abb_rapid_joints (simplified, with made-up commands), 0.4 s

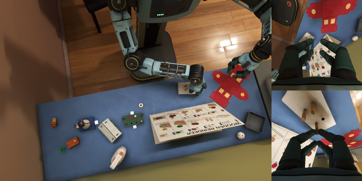R joints 52 0 -67 80 41 -80 -67, 484 125 801, 25 28 -93, -70 71 3, 3, tips 18 -9 131, 19 10 131, -19 7 130, -19 -5 130. L joints 44 61 -26 116 -97 102 73, 449 266 968, 16 -22 -96, 86 51 3, 17, tips 18 17 131, 19 -16 131, -19 -17 131, -19 16 131. Torso joints 641. Base. Camera 607 -270 1869, -18 4 -98, 20 98 0
T_ROB_R: MoveAbsJ [51.9,-0.1,-67.4,79.5,40.5,-79.7,-66.6], v10, fine, tool0;
T_ROB_R: g_MoveTo 2.8;
T_ROB_R: Set_thumb [18.1,-8.8,130.7];
T_ROB_R: Set_index [18.6,10.2,131.3];
T_ROB_R: Set_middle [-18.6,6.6,130.3];
T_ROB_R: Set_ring [-18.6,-4.8,130.5];
T_ROB_L: MoveAbsJ [44.3,61.4,-26.4,116.4,-96.5,101.9,72.9], v10, fine, tool0;
T_ROB_L: g_MoveTo 17.0;
T_ROB_L: Set_thumb [18.4,16.8,130.9];
T_ROB_L: Set_index [18.6,-16.4,131.1];
T_ROB_L: Set_middle [-18.6,-16.6,131.3];
T_ROB_L: Set_ring [-18.6,15.9,131.1];
Set_torso [640.8];
Set_base [0.0,0.0,0.0];

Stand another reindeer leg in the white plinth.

T_ROB_R: MoveAbsJ [52.8,0.1,-66.8,80.9,41.0,-81.3,-66.2], v30, fine, tool0;
T_ROB_R: g_MoveTo 12.2;
T_ROB_R: Set_thumb [18.0,-14.8,131.4];
T_ROB_R: Set_index [18.6,16.0,131.6];
T_ROB_R: Set_middle [-18.6,12.4,130.6];
T_ROB_R: Set_ring [-18.6,-10.7,130.9];
T_ROB_L: MoveAbsJ [44.3,61.4,-26.4,116.5,-96.5,102.0,72.9], v10, fine, tool0;
T_ROB_L: g_MoveTo 16.8;
T_ROB_L: Set_index [18.6,-16.4,131.4];
T_ROB_L: Set_middle [-18.6,-16.7,131.3];
T_ROB_L: Set_ring [-18.6,16.9,131.2];
Set_base [0.0,-0.1,0.0];
